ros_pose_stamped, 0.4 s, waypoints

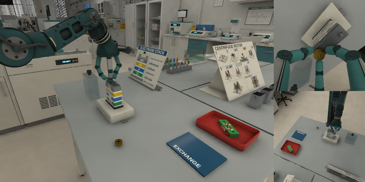R 536 217 160, 0 0 -100, -96 -29 0, 32, tips 0 -24 153, 21 12 153, -21 12 153. Base. Camera 328 -419 385, 43 80 -41, 88 -48 0
pose: {position: {x: 0.5362, y: 0.2170, z: 0.1598}, orientation: {x: 0.802, y: -0.597, z: 0.002, w: 0.000}}
gripper: {position: 0.0318}
thumb: {thumb_x: 0.0000, thumb_y: -0.0244, thumb_z: 0.1527}
index: {index_x: 0.0211, index_y: 0.0122, index_z: 0.1526}
middle: {middle_x: -0.0207, middle_y: 0.0119, middle_z: 0.1525}
base: {forward: 0.0000, left: 0.0000, turn_left: 0.000}

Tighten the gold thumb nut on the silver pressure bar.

pose: {position: {x: 0.5362, y: 0.2174, z: 0.1596}, orientation: {x: 0.799, y: -0.601, z: -0.001, w: -0.001}}
gripper: {position: 0.0043}
thumb: {thumb_x: 0.0000, thumb_y: -0.0032, thumb_z: 0.1432}
index: {index_x: -0.0049, index_y: -0.0021, index_z: 0.1390}
middle: {middle_x: 0.0050, middle_y: -0.0026, middle_z: 0.1382}
base: {forward: 0.0001, left: 0.0000, turn_left: -0.001}
